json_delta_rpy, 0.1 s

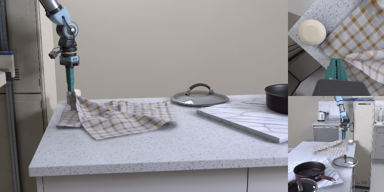R 516 -67 86, 1 1 -100, 71 -70 0, 2. Camera 839 -1785 477, -1 97 -24, 100 1 -1

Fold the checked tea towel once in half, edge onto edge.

{"arm": {"position": {"x": -3.7, "y": 4.8, "z": -10.5}, "rotation": {"roll": 0.0, "pitch": 0.0, "yaw": 1.3}, "grip": 0.00}}
